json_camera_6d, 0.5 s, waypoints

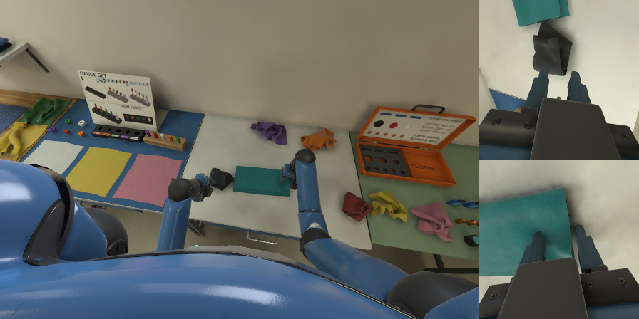R 235 109 902, -10 52 85, 99 14 3, 46. L -124 112 761, 24 8 97, -41 91 2, 30. Base. Head 10 58. Camera 1638, 0 -53 -85
{"right": {"position": [0.235, 0.109, 0.902], "rotation": [0.104, -0.845, 0.524, 0.989, 0.143, 0.034], "gripper": 0.046}, "left": {"position": [-0.124, 0.112, 0.761], "rotation": [0.882, 0.400, -0.250, -0.407, 0.913, 0.023], "gripper": 0.030}, "base": [0.000, 0.000, 0.000], "head": [0.174, 1.013]}

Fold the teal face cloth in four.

{"right": {"position": [0.229, 0.110, 0.904], "rotation": [0.104, -0.844, 0.527, 0.984, 0.165, 0.071], "gripper": 0.021}, "left": {"position": [-0.124, 0.112, 0.761], "rotation": [0.882, 0.400, -0.250, -0.407, 0.913, 0.022], "gripper": 0.030}, "base": [0.000, 0.000, 0.000], "head": [0.176, 1.013]}
